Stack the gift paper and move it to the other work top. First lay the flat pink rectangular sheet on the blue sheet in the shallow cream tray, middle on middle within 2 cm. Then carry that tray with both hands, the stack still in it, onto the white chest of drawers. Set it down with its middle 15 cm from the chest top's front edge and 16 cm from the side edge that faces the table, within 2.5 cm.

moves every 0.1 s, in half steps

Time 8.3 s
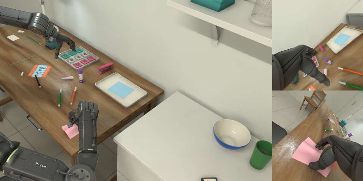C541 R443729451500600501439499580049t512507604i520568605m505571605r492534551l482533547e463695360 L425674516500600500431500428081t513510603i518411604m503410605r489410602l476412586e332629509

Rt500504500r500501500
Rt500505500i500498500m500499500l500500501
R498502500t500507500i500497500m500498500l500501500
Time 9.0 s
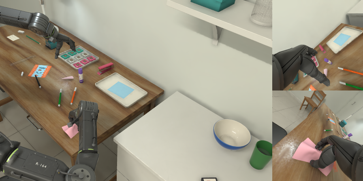C541 R443729451499600501439499579039t513514604i520565605m505568605r492535551l482534546e463695360 L425674516500600500431500428081t513510603i518411604m503410605r489410602l476412586e332629509

R498494500t500504500i500497500r500500499
R498492500t500503500i500497500m500497500
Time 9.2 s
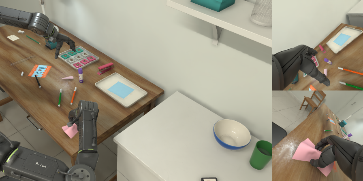C541 R443729451499600501439499579036t513516604i520563605m505566605r492535550l482534546e463695360 L425674516500600500431500428081t513510603i518411604m503410605r489410602l476412586e332628508

R498492500t500503500i500497500m500497500
R498492500t500503500i500497500
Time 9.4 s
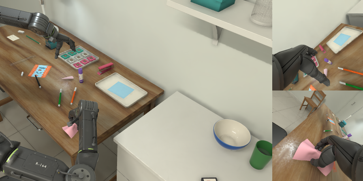C541 R443728451499600501439499579032t513518604i520561605m505564605r492535550l482534546e463695360 L425674516500600500431500428081t513510603i518411604m503410605r489410602l476412586e332628509

R498492500t500503500i500497500m500497500
R498488500t500503500i500497500
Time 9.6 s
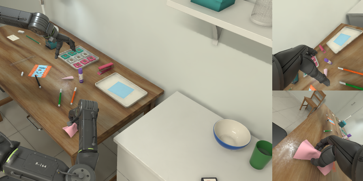C541 R443727451499600501439499579029t513519604i520560605m505563605r492535550l482534546e463694360 L425674516500600500431500428081t513510603i518411604m503410605r489410602l476412586e332628508

R498482500i500497500m500498500
R498474500m500498500
